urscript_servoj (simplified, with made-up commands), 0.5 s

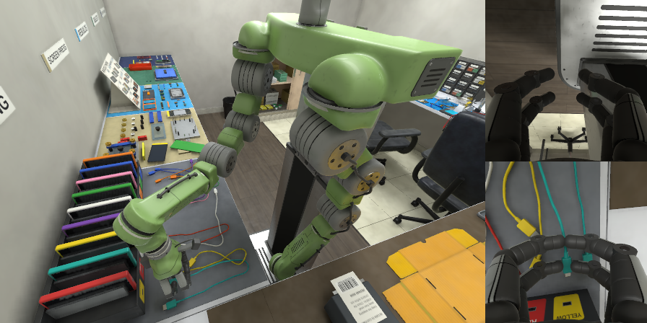R joints -43 21 43 41 67 -140 14, 421 196 865, -19 11 -97, 7 99 10, 0, tips 19 -7 130, 18 5 130, -18 13 130, -18 -12 131. L joints 0 -48 30 53 164 59 -106, 18 198 462, -27 0 -96, 0 -100 0, 30, tips 18 23 147, 18 -23 147, -18 -23 147, -18 23 147. Torso joints 672. Base. Camera 379 489 1495, -29 -72 -63, -94 34 4
right: servoj([-0.7527, 0.3704, 0.7580, 0.7187, 1.1734, -2.4464, 0.2517])
right: rq_move(255)
right: set_thumb([0.019, -0.007, 0.130])
right: set_index([0.018, 0.005, 0.130])
right: set_middle([-0.018, 0.013, 0.130])
right: set_ring([-0.018, -0.012, 0.131])
left: servoj([0.0052, -0.8377, 0.5248, 0.9265, 2.8634, 1.0324, -1.8488])
left: rq_move(194)
left: set_thumb([0.018, 0.023, 0.147])
left: set_index([0.018, -0.023, 0.147])
left: set_middle([-0.018, -0.023, 0.147])
left: set_ring([-0.018, 0.023, 0.147])
set_torso([0.672])
set_base([0.000, 0.000, 0.0000])

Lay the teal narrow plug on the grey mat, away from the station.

right: servoj([-0.8740, -0.2229, 1.4689, 0.7908, 1.2619, -2.5940, 1.0130])
right: set_thumb([0.019, -0.006, 0.130])
right: set_index([0.018, 0.003, 0.129])
right: set_middle([-0.018, 0.010, 0.130])
right: set_ring([-0.018, -0.008, 0.129])
left: servoj([0.0051, -0.8386, 0.5260, 0.9279, 2.8631, 1.0338, -1.8492])
left: set_thumb([0.018, 0.023, 0.146])
